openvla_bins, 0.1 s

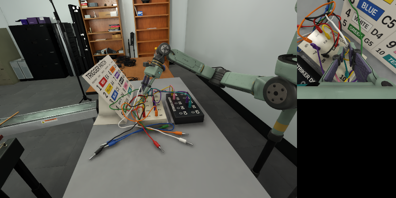R -24 -46 771, -43 90 2, -67 -34 66, 13. Base. Camera 447, -6 -87 -49

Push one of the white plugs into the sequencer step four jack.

124 127 131 128 128 128 0 128 128 128
